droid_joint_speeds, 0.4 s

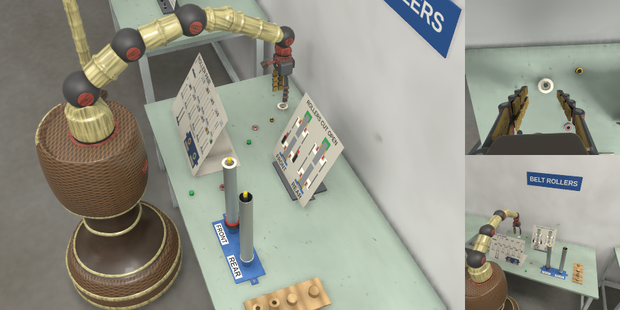R joints -34 57 14 50 0 58 6, 690 442 84, 0 -1 -100, 48 -88 1, 66. Torso joints 167. Base. Camera 805 -1279 1539, -13 67 -73, 99 16 -3

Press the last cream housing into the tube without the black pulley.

[0.00, 0.07, -0.01, -0.06, 0.00, 0.00, 0.00, 0.50, 0.000, 0.000, 0.000, 0.000]
